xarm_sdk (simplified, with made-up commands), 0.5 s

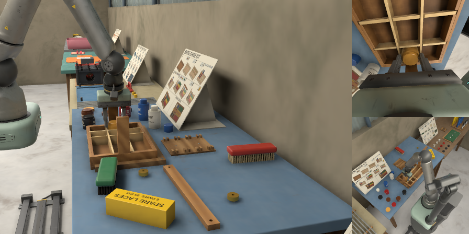R 406 -74 56, -1 20 -98, -100 0 1, 48. Base. Camera 289 -1325 441, 25 93 -28, 96 -26 0
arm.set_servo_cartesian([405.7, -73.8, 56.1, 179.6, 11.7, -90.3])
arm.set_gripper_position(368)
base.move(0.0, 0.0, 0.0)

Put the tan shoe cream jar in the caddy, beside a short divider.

arm.set_servo_cartesian([405.8, -73.8, 56.2, 179.7, 11.7, -90.3])
arm.set_gripper_position(484)
base.move(0.0, -0.1, 0.0)
